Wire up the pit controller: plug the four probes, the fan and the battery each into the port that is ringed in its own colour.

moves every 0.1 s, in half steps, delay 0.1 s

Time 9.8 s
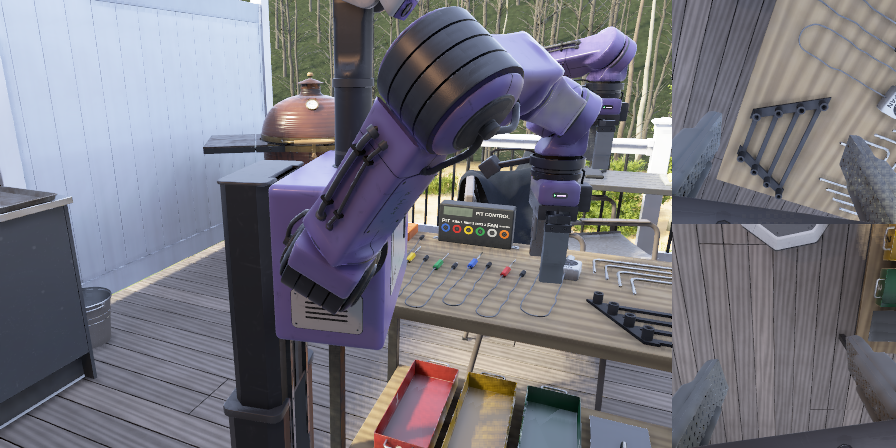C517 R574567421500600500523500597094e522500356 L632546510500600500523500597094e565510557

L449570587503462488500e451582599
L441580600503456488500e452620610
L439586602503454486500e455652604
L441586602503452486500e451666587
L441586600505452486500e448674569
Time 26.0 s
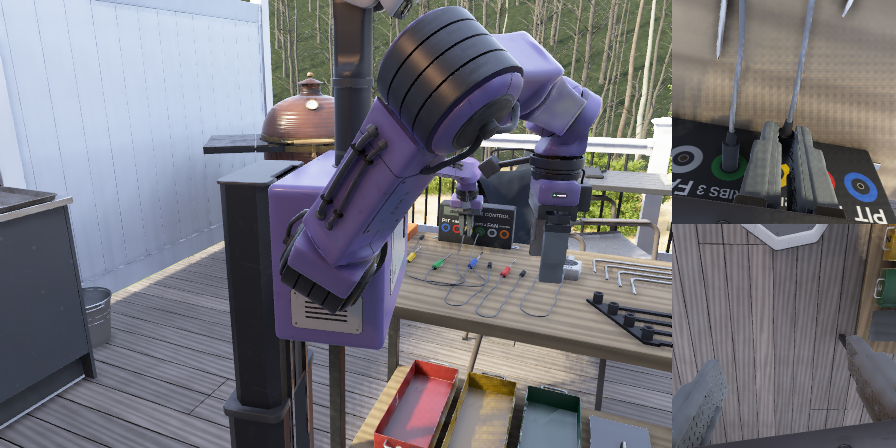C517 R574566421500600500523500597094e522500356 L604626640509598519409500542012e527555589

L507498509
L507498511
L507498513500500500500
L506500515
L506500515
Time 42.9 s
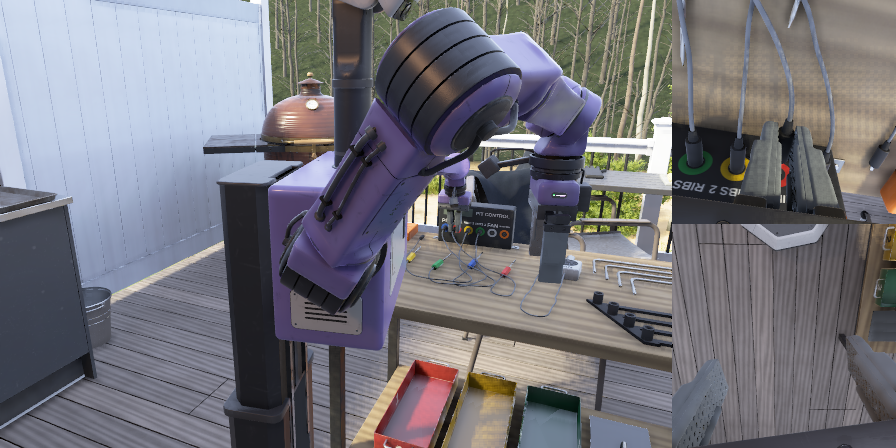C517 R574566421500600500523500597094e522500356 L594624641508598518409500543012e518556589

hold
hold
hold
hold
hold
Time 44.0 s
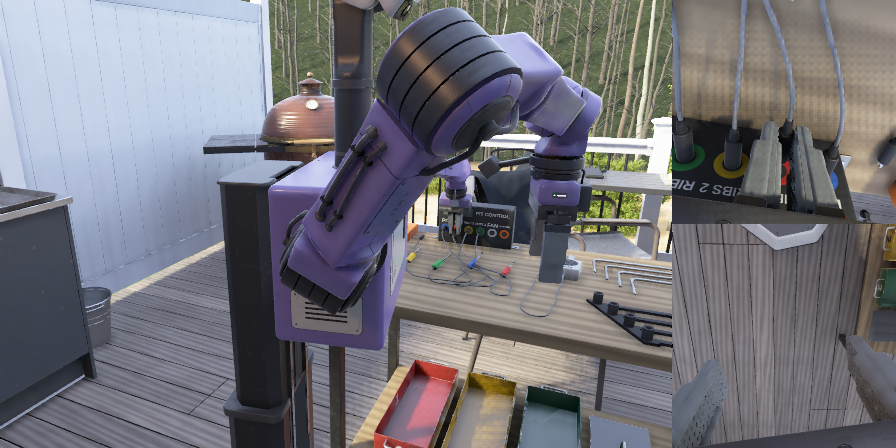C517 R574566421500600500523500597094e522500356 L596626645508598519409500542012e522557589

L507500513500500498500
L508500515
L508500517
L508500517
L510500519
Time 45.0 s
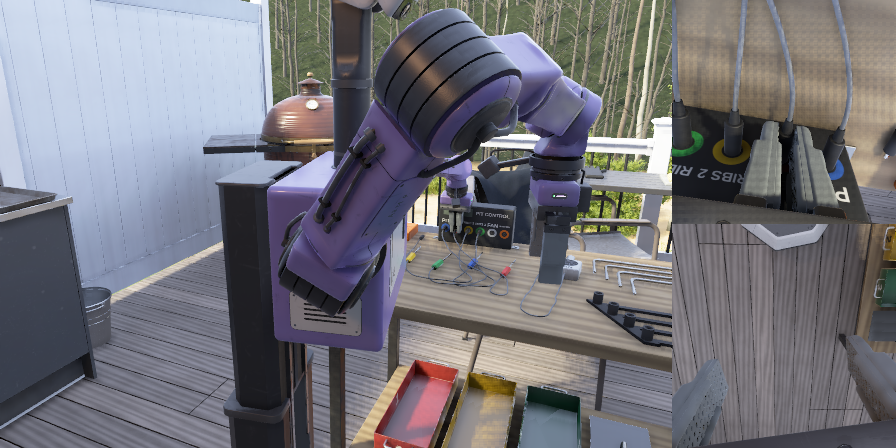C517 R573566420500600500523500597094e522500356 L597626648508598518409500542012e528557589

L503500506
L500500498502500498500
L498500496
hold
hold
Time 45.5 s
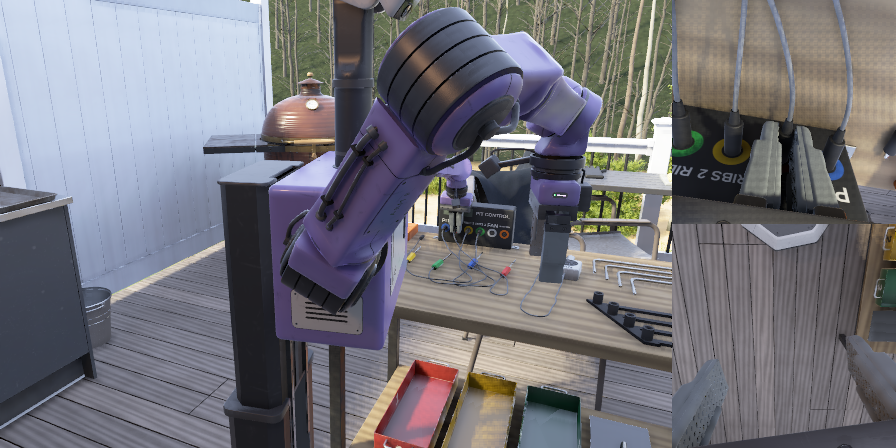C517 R574566421500600500523500597094e522500356 L597626648508598519409500542012e526557589

hold
hold
hold
L500498498500500500500
hold
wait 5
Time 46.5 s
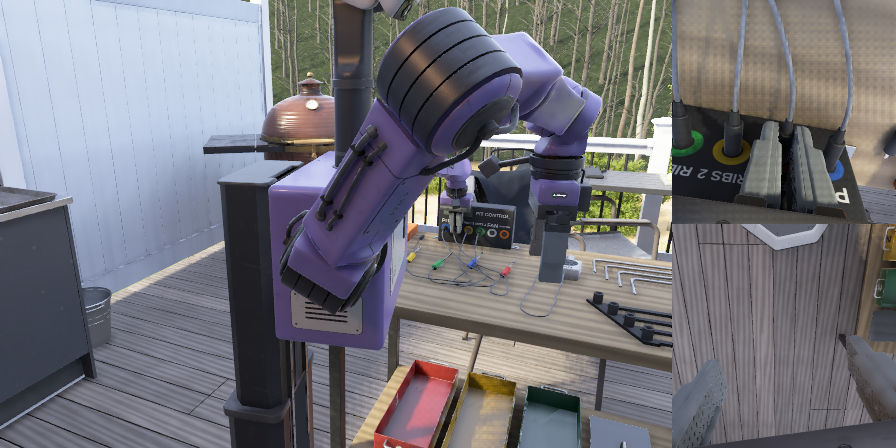C517 R574566421500600500523500597094e522500356 L597626648509598519409500541012e526557589

hold
L500498500500500500515
hold
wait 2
L500496498
L501478488
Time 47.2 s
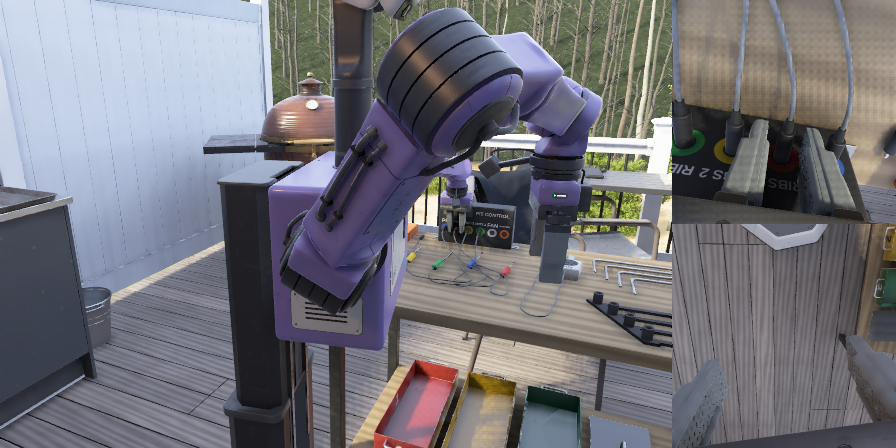C517 R574566421500600500523500597094e522500356 L597626648509598519409500542027e526557589

L511460473
L536454443500502500500
L563462418
L583480396498504500500
L590494387498504500500
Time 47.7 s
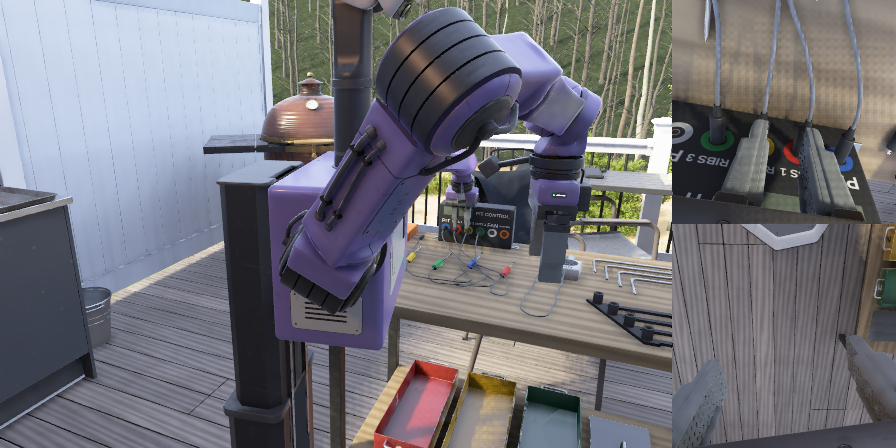C517 R574566421500600500523500597094e522500356 L602619641509598519409500542027e525556589

L591502383498504500500
L589504381500504500500
L587504380500506500500
L587504380
L587504382500506500500
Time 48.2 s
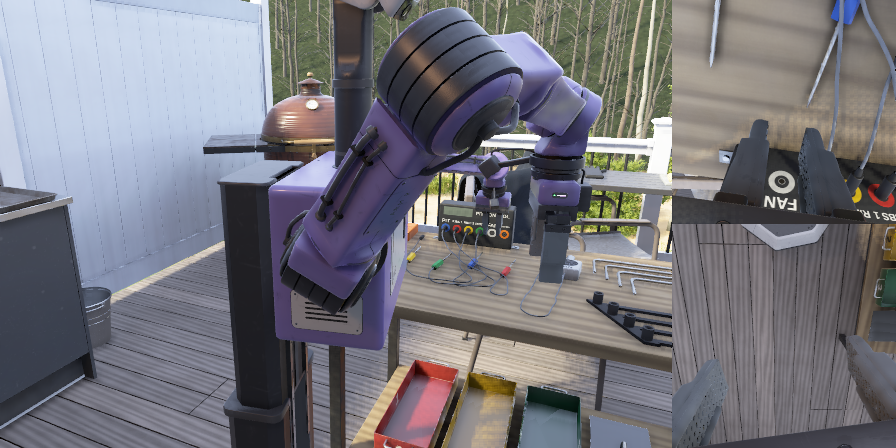C517 R574566421500600500523500597094e522500356 L620619618510598519410500545027e534555588

L589508383
L587516384500504500500
L582524390
L568528409
L549526433
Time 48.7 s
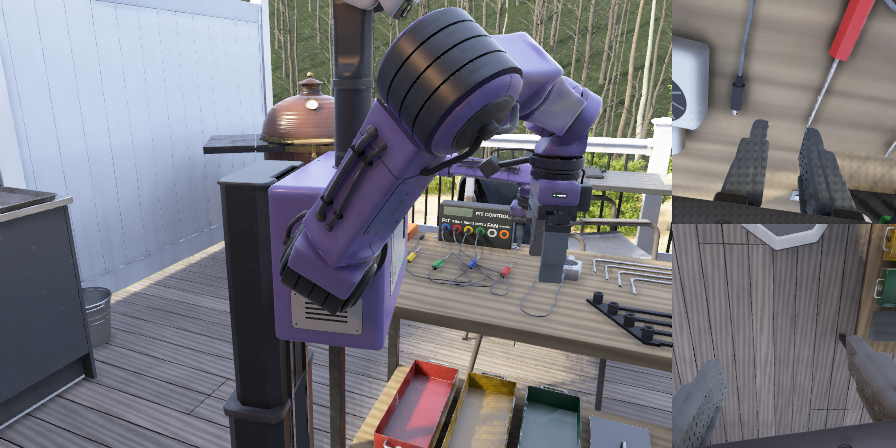C517 R574566421500600500523500597094e522500356 L638621594510598518412500547027e549556585

L528516463
hold
hold
hold
hold
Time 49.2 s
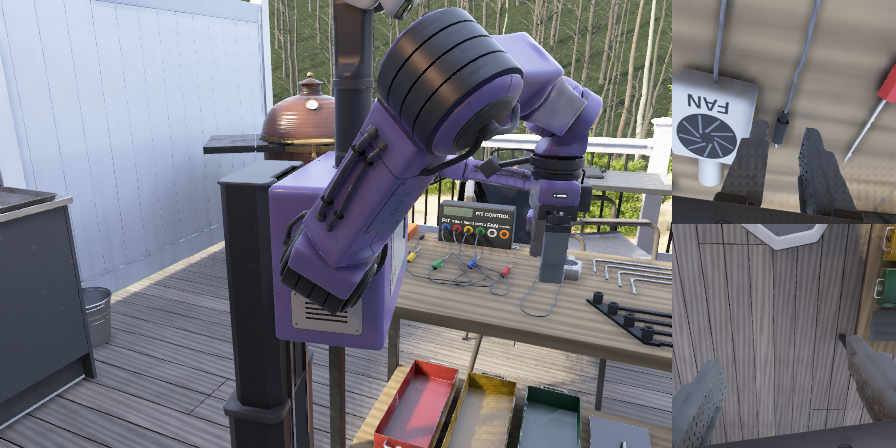C517 R574566421500600500523500597094e522500356 L645625585510598518412500547027e557557582

L500502500500502500500
L505514509500504500500
L512530519500508500494
L517548530500510500500
L521560532500512500500
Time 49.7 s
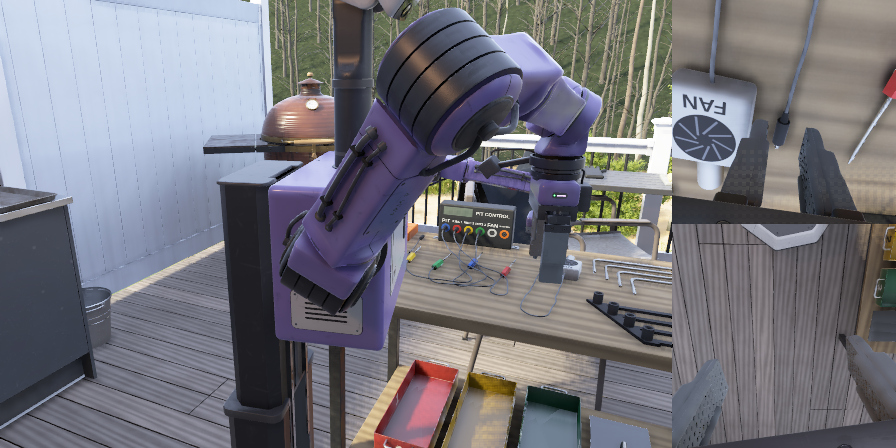C517 R574566421500600500523500597094e522500356 L646627587510598518413500550021e557557581

L515556526
L510546515
L503526506500502498500
hold
hold
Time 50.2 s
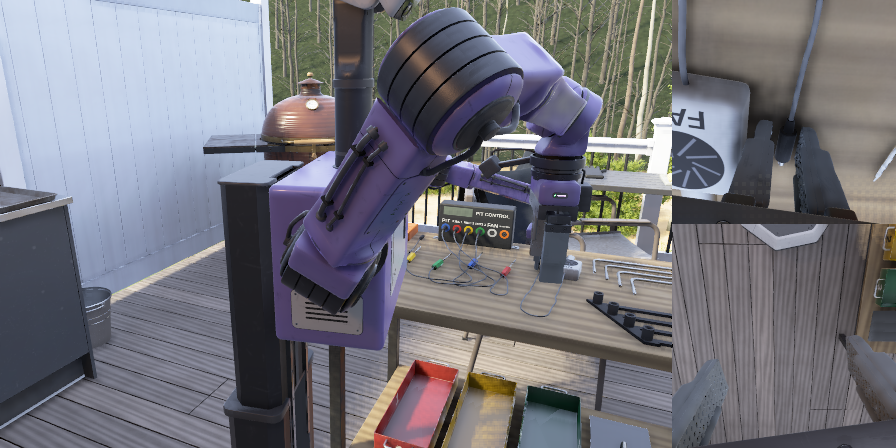C517 R574566421500600500523500597094e522500356 L648637591511598517416500554021e562559579

L500500500500500500479
L500500500
hold
hold
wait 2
L500476500
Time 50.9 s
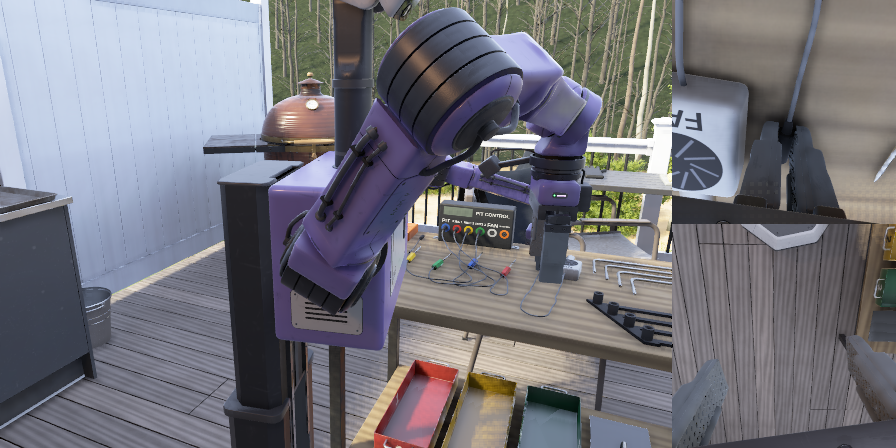C517 R574566421500600500523500597094e522500356 L648637591511598517416500554012e562559579

L498450504
L486418521
L469404543
L446416571500496500500
L430440591500492500500
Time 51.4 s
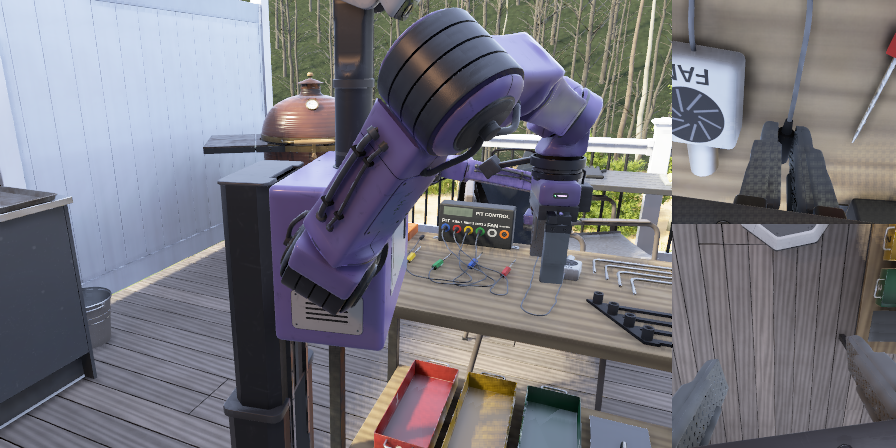C517 R574567421500600500523500597094e522500356 L646625595512598517416500554012e558557581

L417468604500488500500
L410484609500486502500
L406492611500486502500
L410498609500486502500
L429516599500488500500
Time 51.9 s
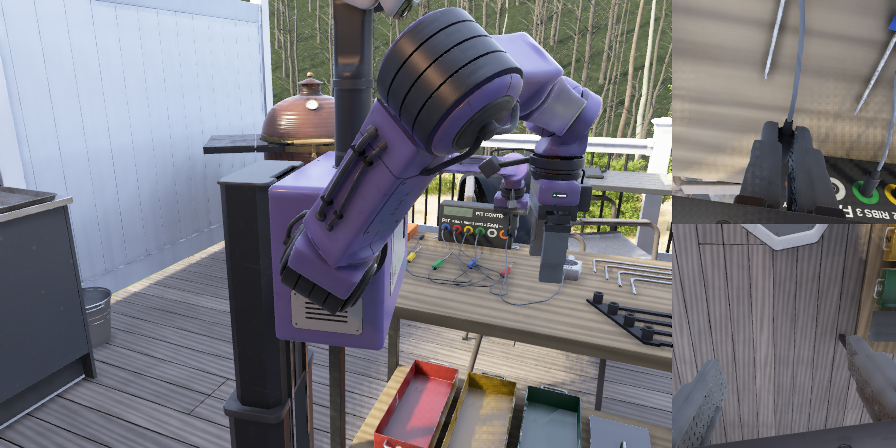C517 R574566421500600500523500597094e522500356 L628619616510598518412500547012e543556587

L453534586
L483544569
L503540551502498500500
L511524531
hold
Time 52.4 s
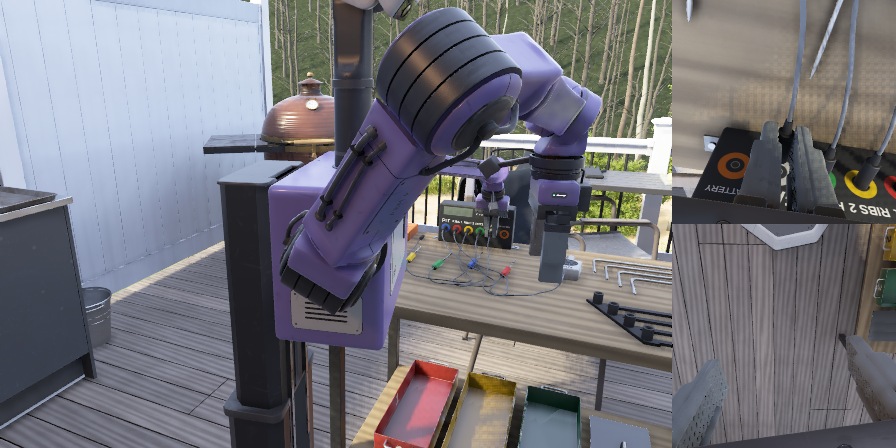C517 R574566421500600500523500597094e522500356 L621625632509598518410500543012e540557587

hold
hold
hold
hold
L500502500
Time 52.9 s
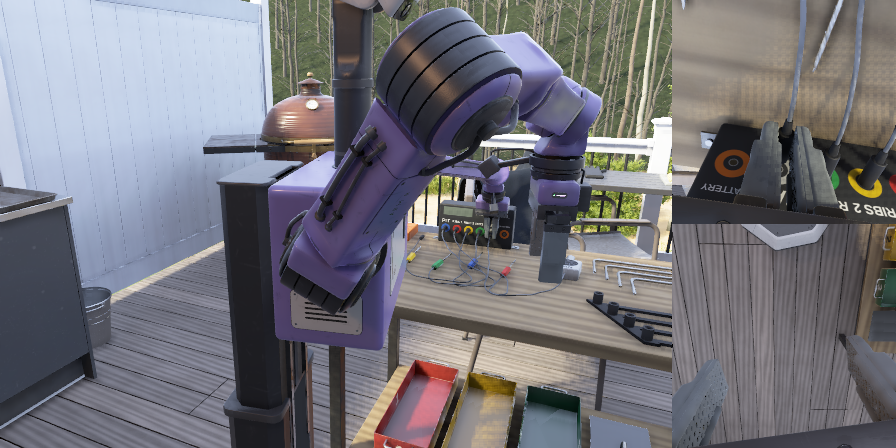C517 R574566421500600500523500597094e522500356 L622626633509598519409500542012e543557587

L500500504
L501500508500498500500
L503500510
L505500513
L507500513
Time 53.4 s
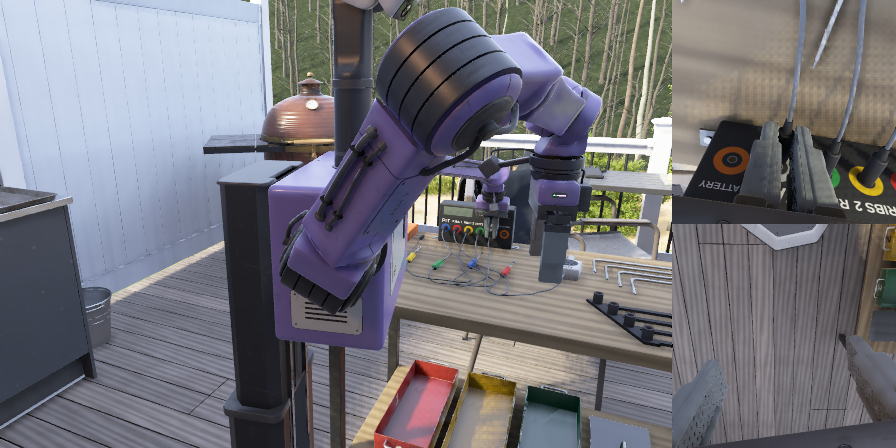C517 R574566421500600500523500597094e522500356 L622626634509598519409500542012e544557587

L506500515
L508500517
L510502519502500498500
L510502519
L508502517
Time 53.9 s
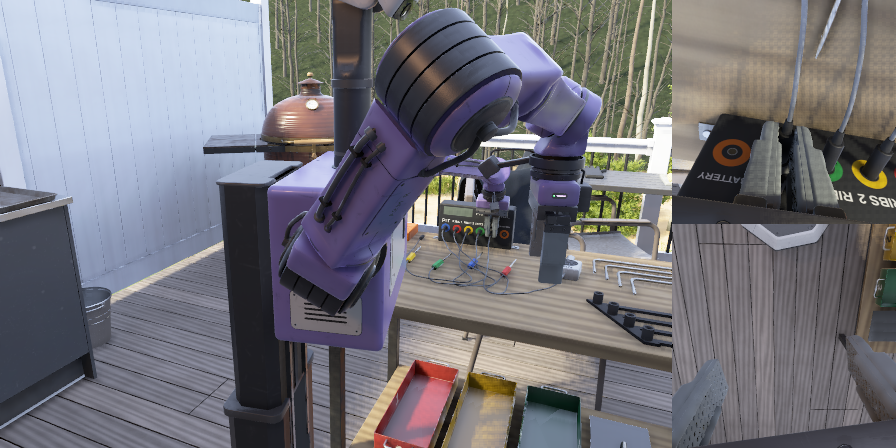C517 R574566420500600500523500597094e522500356 L623626636508598518409500542012e547557586

hold
hold
hold
L503502506
L500502498502500498500
L498502496
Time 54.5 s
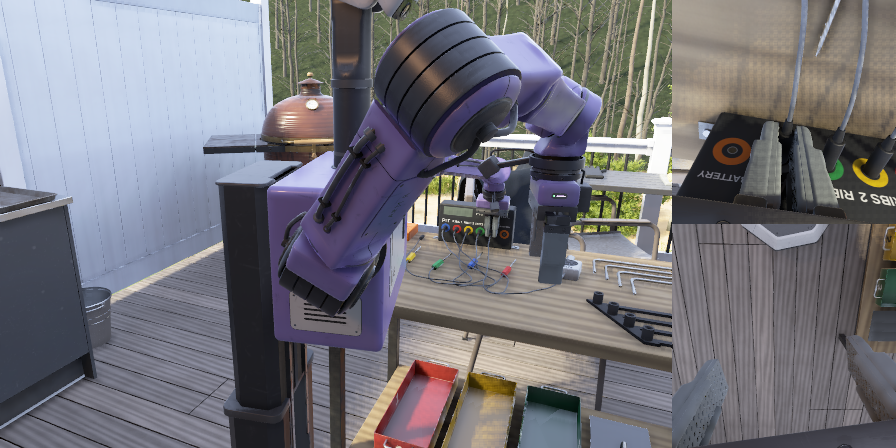C517 R574566420500600500523500597094e522500356 L623626636508598518409500542012e548557585

hold
hold
hold
L500498498500500500500
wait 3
L500498498500500500515
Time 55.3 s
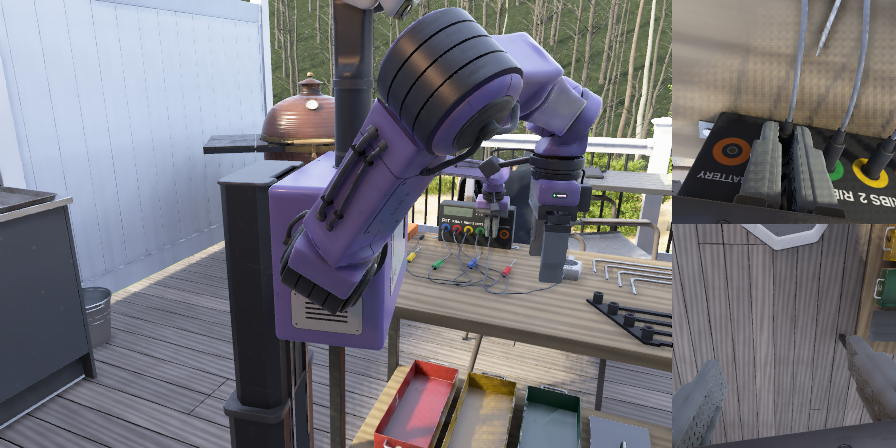C517 R574567421500600500523500597094e522500356 L623626636509598520409500542012e545557586

hold
hold
hold
hold
L492486497498500500500
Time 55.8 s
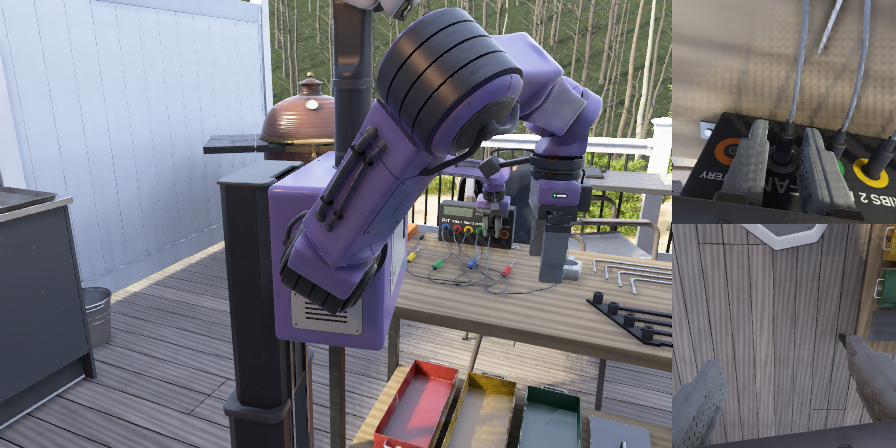C517 R574566421500600500523500597094e522500356 L623626636509598520409500542027e545557586

L483466492
L453454491
L418454497
L390470517
L375486537
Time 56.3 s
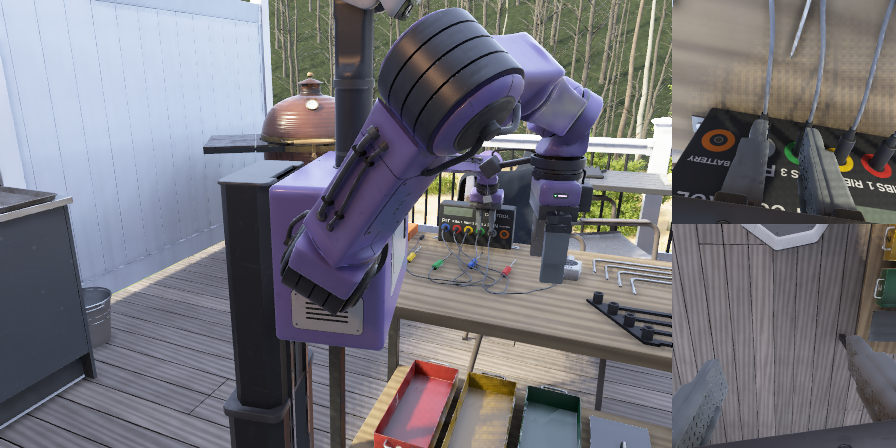C517 R574567421500600500523500597094e522500356 L615619635509598519409500542027e537557588

L374498553
L373504559
L375506559
L375508559
L381516562
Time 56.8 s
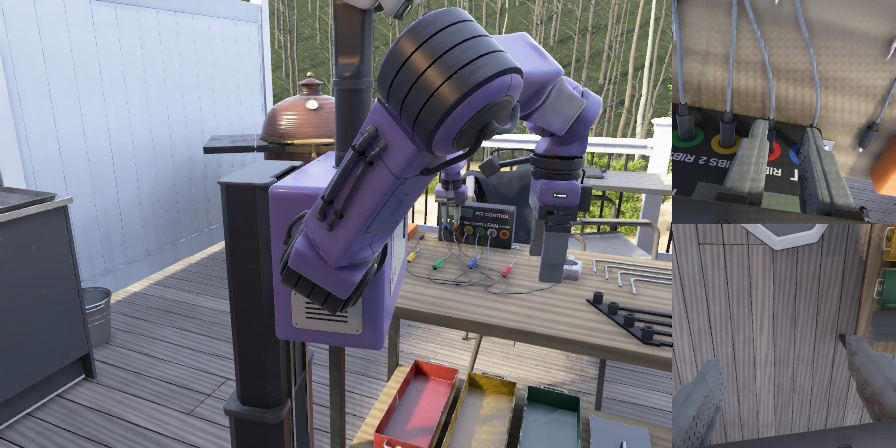C517 R574567421500600500523500597094e522500356 L590619646509598519409501542027e517559588

L390526567
L413534561e477520494
L436536550
L465526530
hold
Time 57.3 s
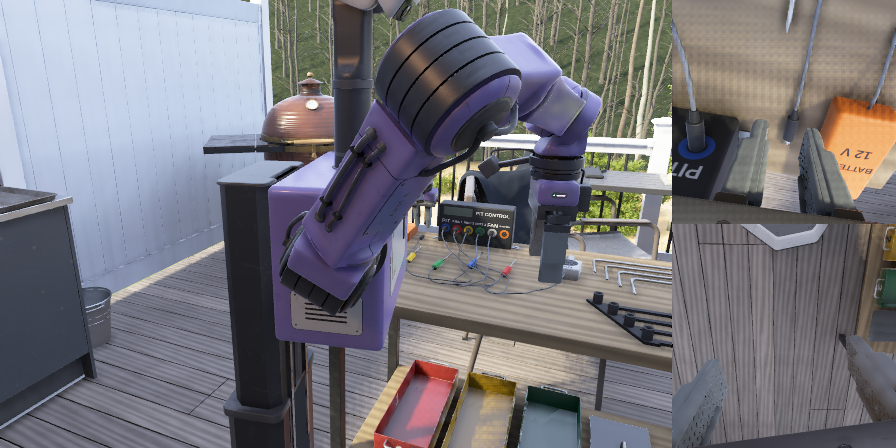C517 R574566421500600500523500597094e522500356 L570624657509598518409501542027e508561587

hold
hold
hold
hold
L505514511
L510530519500500500494
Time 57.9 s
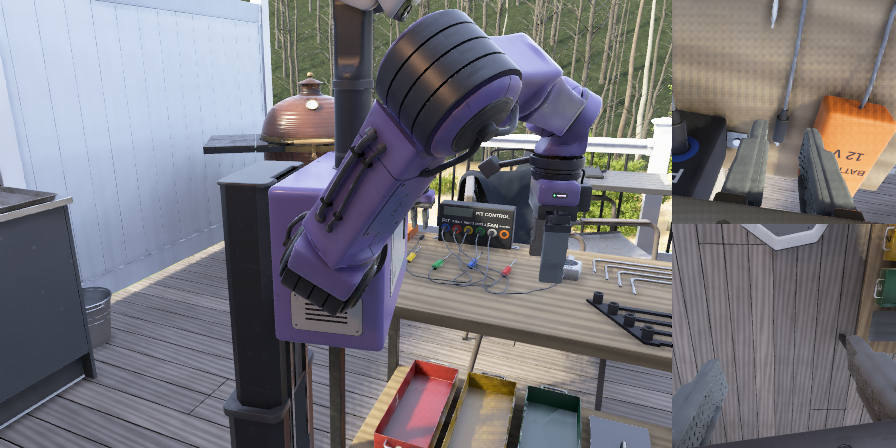C517 R574566421500600500523500597094e522501356 L569625659509598519409500542027e508562587

L513548526
L515556528
L512552521
L507540513
L501524506
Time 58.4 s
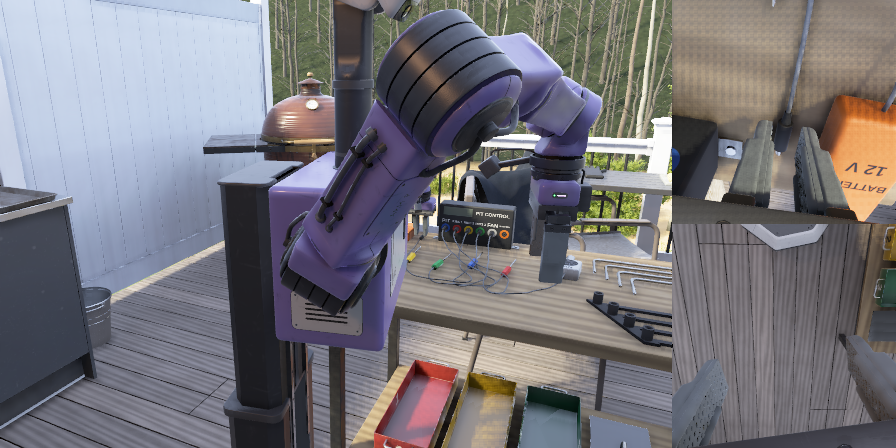C517 R574566421500600500523500597094e522501356 L571634663509598518409500542021e516564588

hold
hold
L500500500500500500479
hold
hold
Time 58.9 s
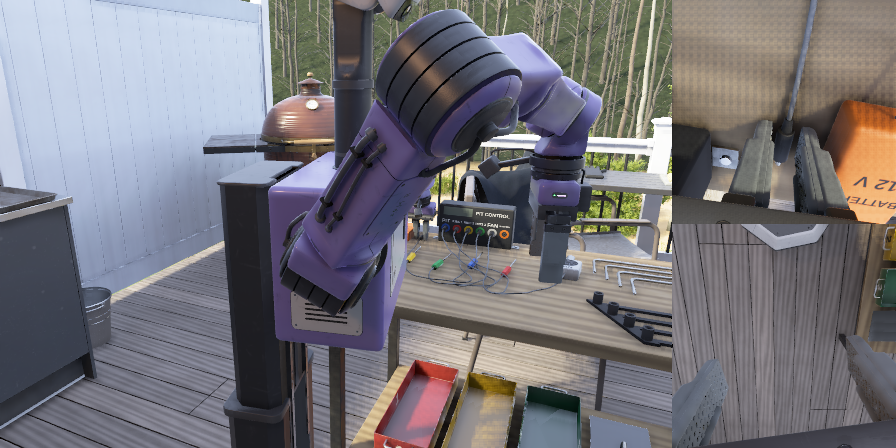C517 R574566421500600500523500597094e522501356 L572637664509598519409500542021e518565588

hold
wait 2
L498476496
L497452490
L493418469e448480495
L492398447e429478488
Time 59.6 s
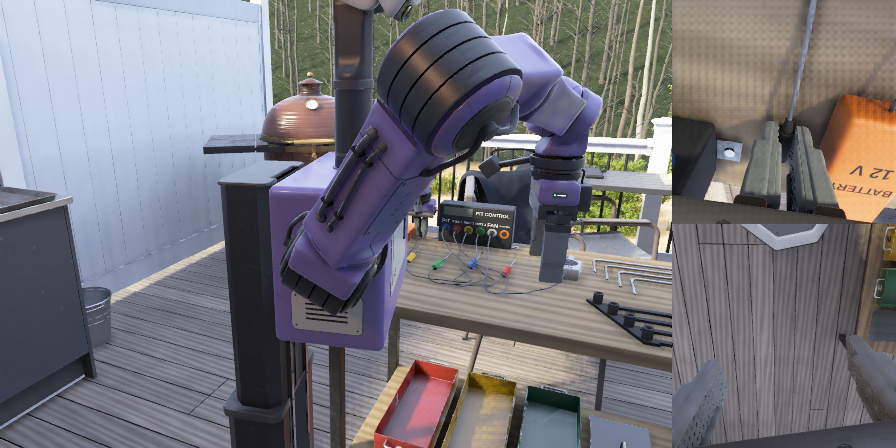C517 R574566421500600500523500597094e522501356 L572633663509598519409500542012e516564588

L494388425
L505394412
L538418409
L573446413
L606480425e545482513
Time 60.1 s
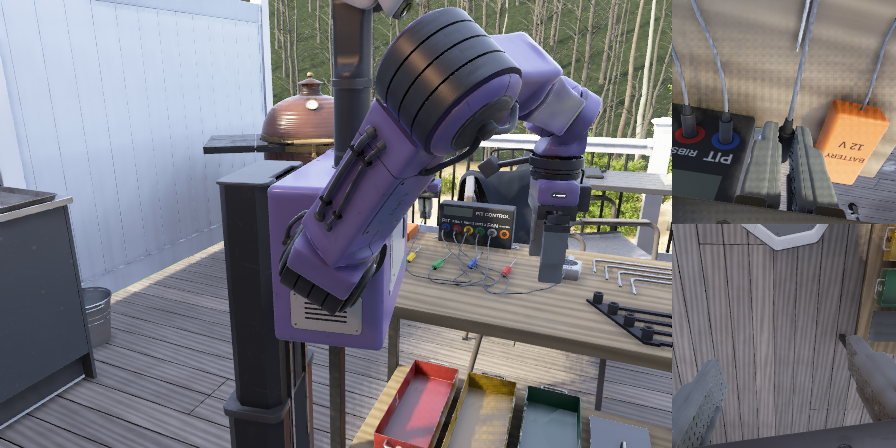C517 R574566421500600500523500597094e522500356 L573613648509598519409500542012e503558585

L626502433e571490517
L633516442e587498517
L633518444e595500514
L632518446
L632516446
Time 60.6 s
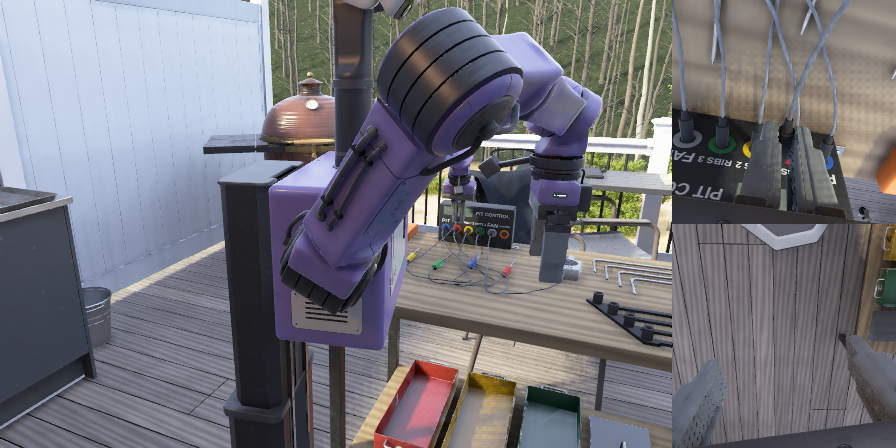C517 R574566421500600500523500597094e522500356 L599613635509598519409500542012e516556588

L632518446
L630520449
L610536465
L586552489
L555556514
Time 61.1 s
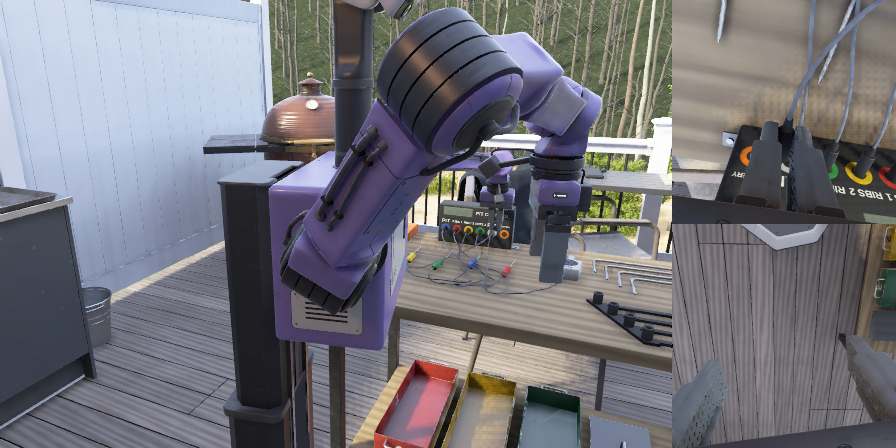C517 R574567421500600500523500597094e522500356 L624618625508598518409500542012e539556588

L533544528
L515526526
L506512517
hold
hold
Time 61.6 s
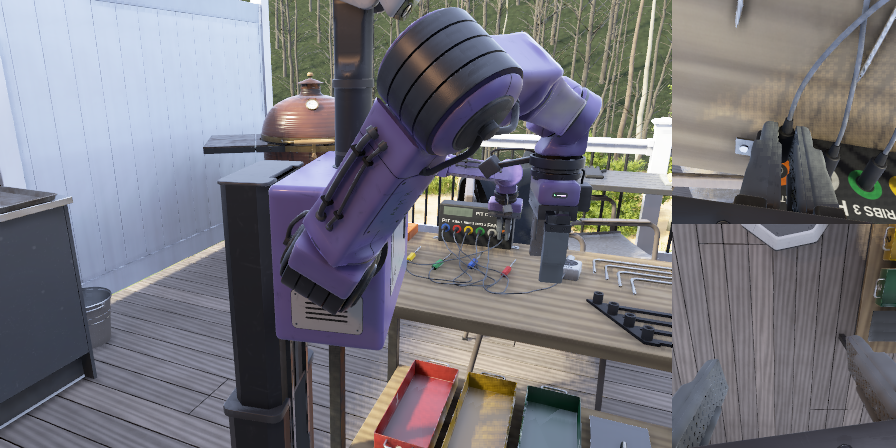C517 R574566421500600500523500597094e522500356 L630626629509598518409500542012e550557584

hold
hold
L500498502
L500498504
L501498508
L505500511
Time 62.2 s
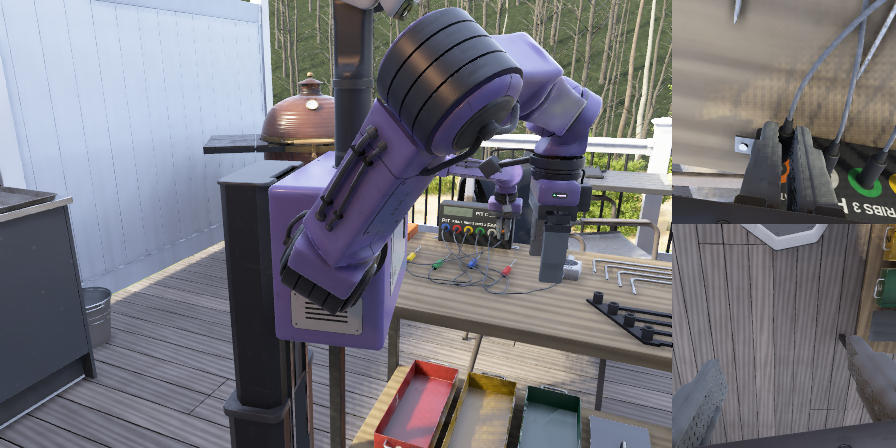C517 R574566421500600500523500597094e522500356 L630626630509598519409500542012e550557584

L507500513
L507500513
L506500515502500500500
L506500517
L508500519
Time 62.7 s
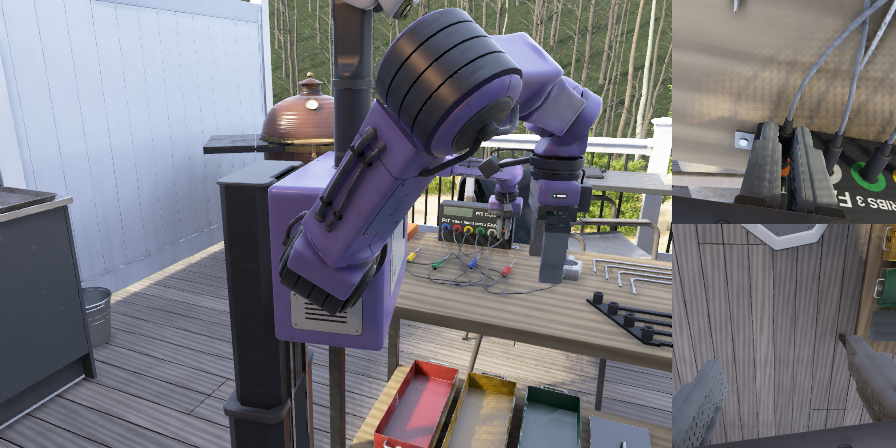C517 R574566420500600500523500597094e522500356 L631626631508598518409500542012e553557583

L510500523
hold
L508500519
L506500515504500496500
hold
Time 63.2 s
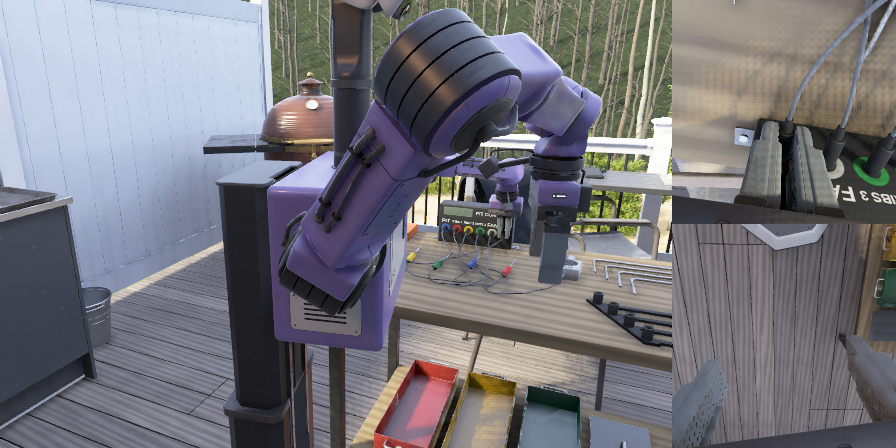C517 R573566420500600500523500597094e522500356 L632626633508598518409499542012e556557582

hold
hold
L501500506
L498500498
L498500498502500498500
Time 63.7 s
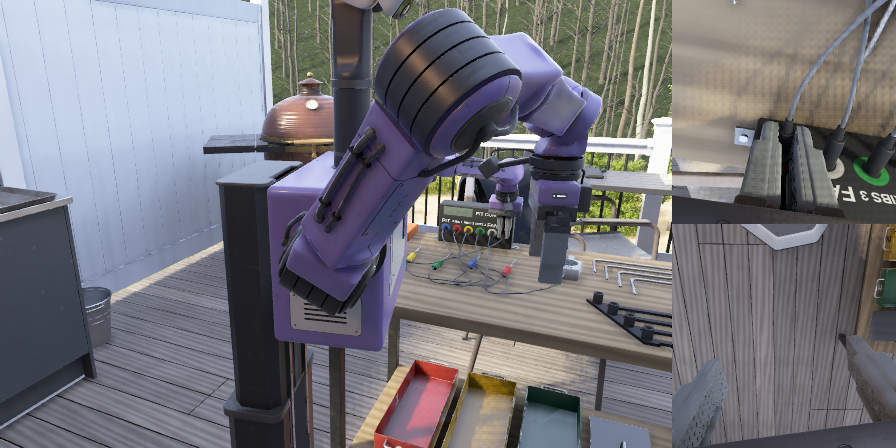C517 R574566420500600500523500597094e522500356 L632626633508598518409500542012e556557582

hold
hold
hold
L498498498
hold
L498498498500500500515
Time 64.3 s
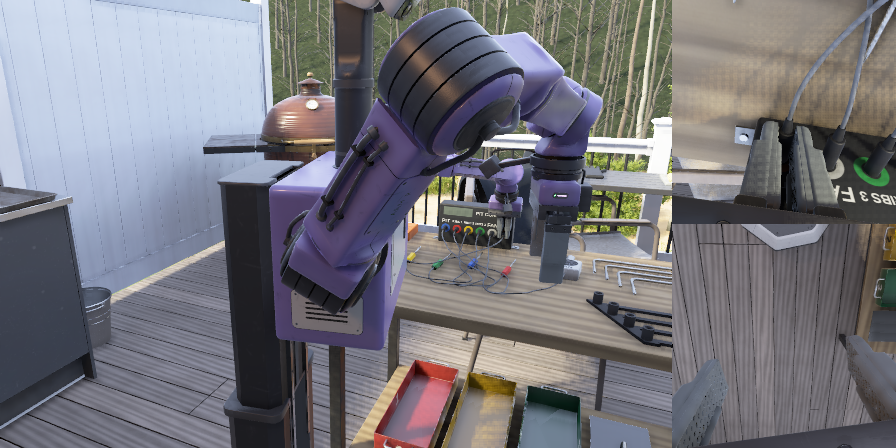C517 R574567421500600500523500597094e522500356 L632626633509598519409500542012e554557583

hold
hold
hold
L496488496
L493468487
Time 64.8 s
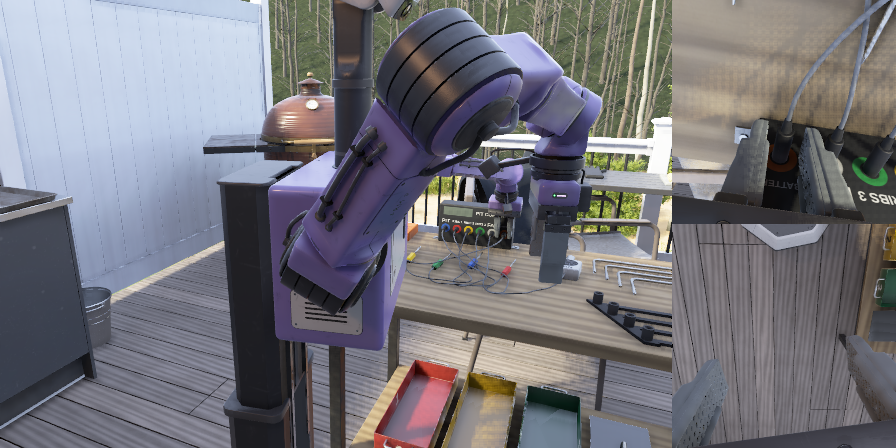C517 R574566421500600500523500597094e522500356 L632626632509598519409500542027e554557583

L483444466500500500515
L470426437
L459418413500500500513
L454414403
L455424409500500502505
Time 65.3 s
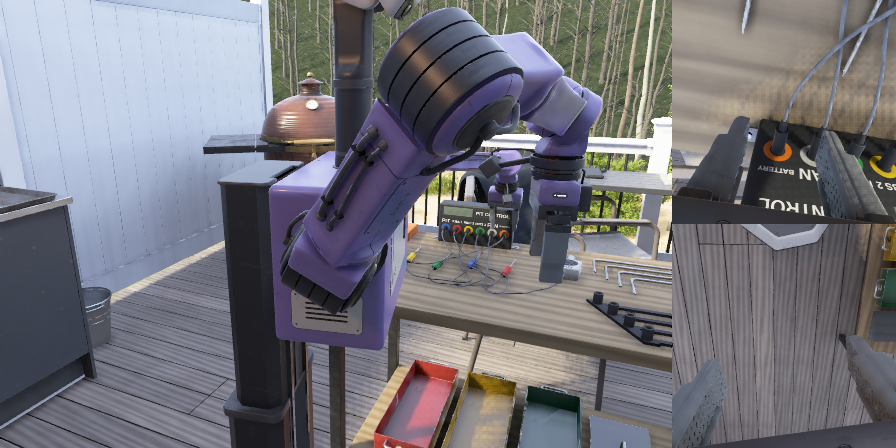C517 R574566421500600500523500597094e522500356 L628615624509598519409500542055e543556587

L464438424
L475460447
hold
L495492489
hold
